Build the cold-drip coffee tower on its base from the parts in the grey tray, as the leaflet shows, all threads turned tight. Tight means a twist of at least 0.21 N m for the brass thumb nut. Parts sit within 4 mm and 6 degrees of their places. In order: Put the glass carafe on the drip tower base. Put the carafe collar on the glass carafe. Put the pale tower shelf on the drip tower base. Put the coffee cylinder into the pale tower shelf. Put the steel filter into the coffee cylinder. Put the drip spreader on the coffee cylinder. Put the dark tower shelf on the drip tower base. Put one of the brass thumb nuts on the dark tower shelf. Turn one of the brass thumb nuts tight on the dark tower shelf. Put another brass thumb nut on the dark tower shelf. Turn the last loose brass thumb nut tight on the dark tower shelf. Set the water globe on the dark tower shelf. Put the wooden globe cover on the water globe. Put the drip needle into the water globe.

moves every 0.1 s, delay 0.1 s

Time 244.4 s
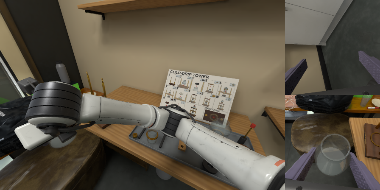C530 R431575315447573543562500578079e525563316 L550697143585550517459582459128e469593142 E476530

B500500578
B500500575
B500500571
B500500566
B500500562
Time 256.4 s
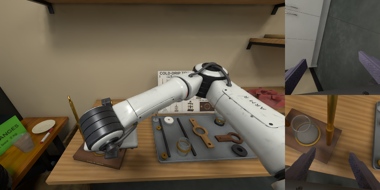C530 R479597317495588546599501510082e547531324 L549697142585551517459582459128e469592142 E476530

hold
B500500499
B500500491
B500500477
B500500461
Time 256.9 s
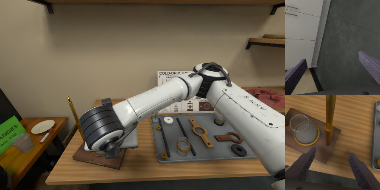C530 R479597317495589546599500510082e547531324 L549697142585550517459582460128e469592142 E476530

R501500501 B500500447
L499500500 B500500437
R501500500 B500500432
L500500499 B500500432
B500500437
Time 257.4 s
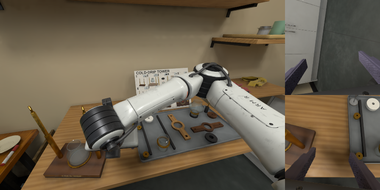C530 R479597317495589546599500510082e547531324 L549697142585551517459582460128e469592142 E476530

B500500445
B500500457
B500500472
R499500500
L501500501
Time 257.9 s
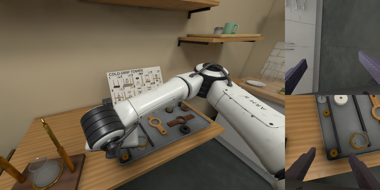C530 R479597317495589546599500511082e547531324 L549697142585551517459582459128e469592142 E476530

hold
hold
hold
R511496504
R524492509
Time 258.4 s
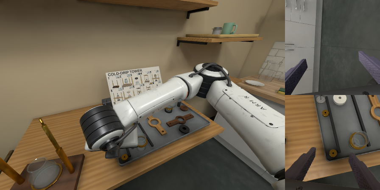C530 R479597317495589546599500510082e547531324 L549697143585551517459582460128e469592142 E476530

R537492516
R545495521
R548498525
R548500527
R547502528e561507483
